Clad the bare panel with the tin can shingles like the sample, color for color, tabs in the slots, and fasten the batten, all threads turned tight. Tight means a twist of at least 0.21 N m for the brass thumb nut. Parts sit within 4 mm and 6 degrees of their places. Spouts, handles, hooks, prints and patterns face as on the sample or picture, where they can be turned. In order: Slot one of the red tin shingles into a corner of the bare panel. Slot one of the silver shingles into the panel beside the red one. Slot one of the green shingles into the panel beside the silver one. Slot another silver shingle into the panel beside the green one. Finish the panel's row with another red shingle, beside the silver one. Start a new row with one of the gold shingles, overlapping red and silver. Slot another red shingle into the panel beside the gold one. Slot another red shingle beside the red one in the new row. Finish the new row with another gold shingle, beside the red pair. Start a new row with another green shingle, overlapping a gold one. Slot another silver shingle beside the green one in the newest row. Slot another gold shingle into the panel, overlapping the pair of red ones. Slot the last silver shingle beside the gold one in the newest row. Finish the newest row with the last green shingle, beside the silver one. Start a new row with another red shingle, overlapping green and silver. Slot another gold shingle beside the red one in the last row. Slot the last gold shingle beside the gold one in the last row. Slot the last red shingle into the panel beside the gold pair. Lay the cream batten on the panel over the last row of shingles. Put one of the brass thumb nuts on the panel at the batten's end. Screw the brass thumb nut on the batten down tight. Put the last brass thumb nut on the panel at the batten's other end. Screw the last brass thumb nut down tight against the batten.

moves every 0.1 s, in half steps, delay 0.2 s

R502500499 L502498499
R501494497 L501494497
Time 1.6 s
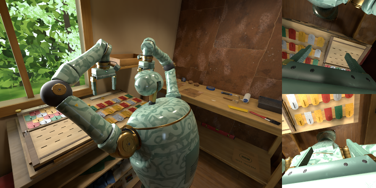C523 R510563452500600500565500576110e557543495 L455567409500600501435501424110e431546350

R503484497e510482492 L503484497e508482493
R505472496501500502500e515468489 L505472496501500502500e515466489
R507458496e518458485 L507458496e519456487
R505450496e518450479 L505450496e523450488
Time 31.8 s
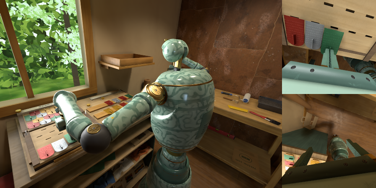C523 R585585557499600500597500475110e648560538 L419622378504600497569500573003e468574329

hold
L497502503
L494504506
L495506504
L498510501
L500514500
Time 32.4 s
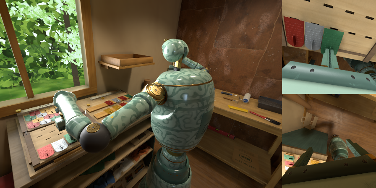C523 R585585557499600500597500475110e648560538 L418622379504600497569500572003e467573330

L502514499
L502512499
L502508499
hold
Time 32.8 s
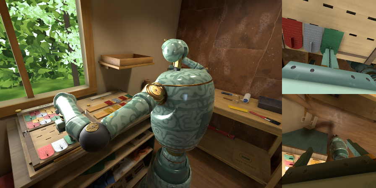C523 R585585557499600500597500475110e648560538 L418625379504600497569500573003e467574330

L500500500
hold
hold
L500500500500500500521
hold
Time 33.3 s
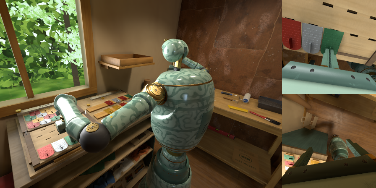C523 R585585557499600500597500475110e648560538 L418626379504600497569500573003e467574330

hold
hold
L502496499
L502484499
L503472503
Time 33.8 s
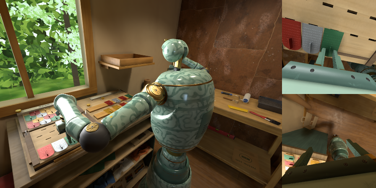C523 R585585557499600500597500475110e648560538 L418626379504600497569500573024e467574330

L518472521
L534476543501500502500
L552486565
L564496577
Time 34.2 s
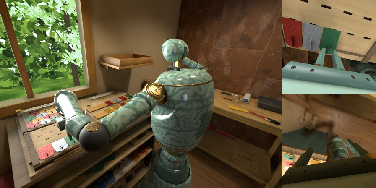C523 R585585557499600500597500475110e648560538 L421621382503600497569500573024e466572330

L568500582503500501500
L569500584
L571500586
L571500586502500499500
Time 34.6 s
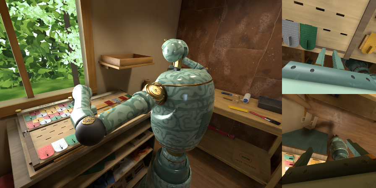C523 R585585557500600500597500475110e648560538 L434620399502600498569501573024e460567335

L568498587503500501500
L568498587504500501500
L570500586
L571502584
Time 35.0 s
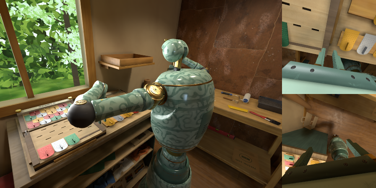C523 R585585557500600500597500475110e648560538 L450620418500600498569501572024e448557350

L569502584503502501500e458462613
L565504579
L546518554504500499500
L522530528
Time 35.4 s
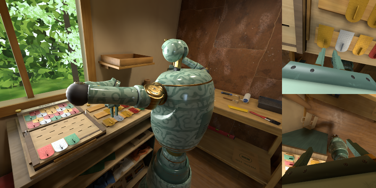C523 R585585557500600500597500475110e648560538 L465620437499600499570502572024e439550375

L507524508
L501512502
hold
L500502500
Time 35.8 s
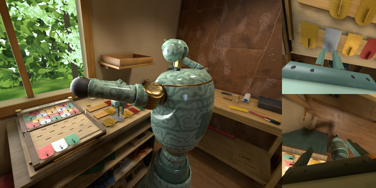C523 R585585557500600500597500475110e648560538 L469625442500600500569500572024e438552380

hold
hold
hold
L501510502
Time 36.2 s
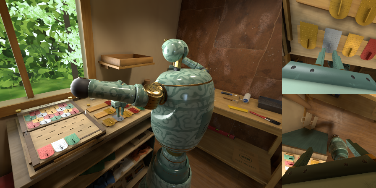C523 R585585557499600500597500475110e648560538 L469626442500600500569500572024e438552380

L501520502
L501522502
L500518500
L502514499
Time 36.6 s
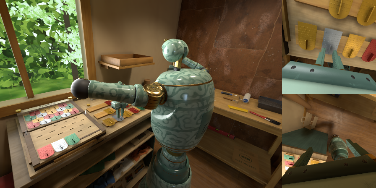C523 R585585557499600500597500475110e648560538 L469629443500600500569500572024e437554381

L502508499
L500504500
hold
hold
